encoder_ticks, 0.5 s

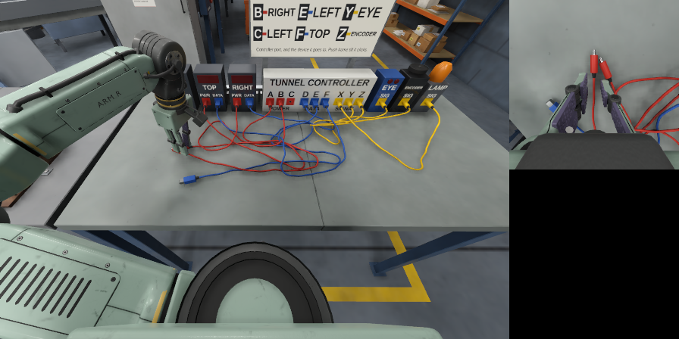R joints -85 109 77 113 -105 -95 -98, 628 211 45, 5 13 -99, 93 -37 0, 22. Torso joints 566. Base. Head 0 52. Camera 231 0 429, 62 0 -78, 0 -100 0
1082,3293,2926,3329,857,967,929,22,566,0,0,2048,2048,2636

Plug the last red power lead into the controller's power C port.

1080,3278,2955,3333,881,989,934,22,565,0,0,2048,2049,2635
